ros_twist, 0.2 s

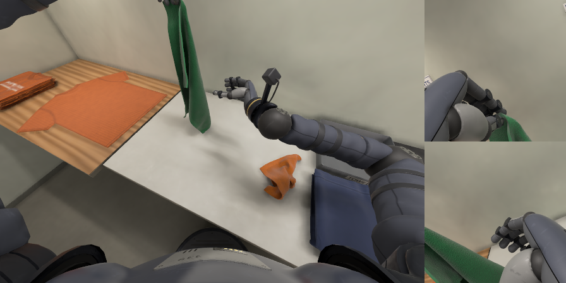R 556 -36 312, 52 84 -17, 85 -53 0, 60, tips 15 9 124, 21 84 125, 4 84 125, -12 85 122, -27 87 109. L 667 99 507, 58 -19 -79, -81 -9 -58, 0, tips 14 -47 123, 22 -57 127, 5 -48 122, -12 -47 121, -28 -49 109. Base. Head 0 52. Camera 126 0 568, 62 0 -78, 0 -100 0

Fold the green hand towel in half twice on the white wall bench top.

right_twist: {linear: {x: -0.026, y: 0.092, z: 0.026}, angular: {x: -0.09, y: 0.05, z: -0.17}}
right_gripper: {position: 0.059}
right_thumb: {thumb_x: -0.001, thumb_y: 0.007, thumb_z: 0.000}
right_index: {index_x: 0.000, index_y: 0.000, index_z: 0.000}
right_middle: {middle_x: 0.000, middle_y: 0.000, middle_z: 0.000}
right_ring: {ring_x: 0.000, ring_y: -0.008, ring_z: 0.000}
right_little: {little_x: 0.000, little_y: -0.005, little_z: 0.000}
left_twist: {linear: {x: 0.000, y: 0.000, z: 0.000}, angular: {x: 0.00, y: 0.00, z: 0.00}}
left_gripper: {position: 0.000}
left_thumb: {thumb_x: 0.000, thumb_y: 0.000, thumb_z: 0.000}
left_index: {index_x: 0.000, index_y: 0.000, index_z: 0.000}
left_middle: {middle_x: 0.000, middle_y: 0.000, middle_z: 0.000}
left_ring: {ring_x: 0.000, ring_y: 0.000, ring_z: 0.000}
left_little: {little_x: 0.000, little_y: 0.000, little_z: 0.000}
cmd_vel: {linear: {x: 0.000, y: 0.000}, angular: {z: 0.00}}
head: {pan: 0.00, tilt: 0.00}
